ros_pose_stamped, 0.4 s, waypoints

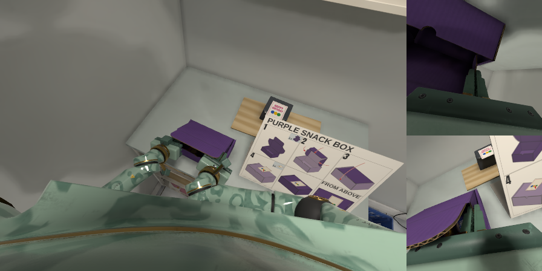R 361 -27 131, 81 -30 -50, -42 -90 -13, 3. L 423 160 120, 82 -27 -50, 24 96 -13, 3. Base. Head 8 60. Camera 82 10 753, 50 7 -86, 14 -99 0
right_pose: {position: {x: 0.3612, y: -0.0275, z: 0.1312}, orientation: {x: 0.838, y: -0.218, z: 0.498, w: 0.050}}
right_gripper: {position: 0.0031}
left_pose: {position: {x: 0.4229, y: 0.1602, z: 0.1198}, orientation: {x: 0.074, y: 0.862, z: -0.118, w: 0.488}}
left_gripper: {position: 0.0026}
base: {forward: 0.0000, left: 0.0000, turn_left: 0.000}
head: {pan: 0.142, tilt: 1.044}

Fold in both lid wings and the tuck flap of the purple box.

right_pose: {position: {x: 0.3559, y: -0.0266, z: 0.1137}, orientation: {x: 0.809, y: -0.214, z: 0.543, w: 0.067}}
right_gripper: {position: 0.0241}
left_pose: {position: {x: 0.4148, y: 0.1590, z: 0.1044}, orientation: {x: 0.075, y: 0.829, z: -0.131, w: 0.539}}
left_gripper: {position: 0.0236}
base: {forward: 0.0000, left: 0.0001, turn_left: 0.000}
head: {pan: 0.139, tilt: 1.043}
